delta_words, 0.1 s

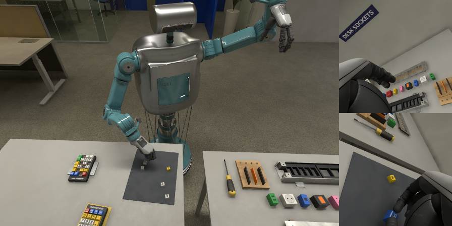R -107 776 510, 0 100 0, 80 0 -60, 3, tips 18 33 106, 18 59 108, 6 43 67. L 423 289 735, 0 100 0, -35 0 94, 96, tips 15 12 123, 21 -106 124, 4 -106 125. Base. Camera 819, 0 68 73, 100 0 0

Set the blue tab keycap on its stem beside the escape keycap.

R left 57 up 7 near 16 ccw 7 close 3t500502498i501496498m500500498 L right 0 B500500500
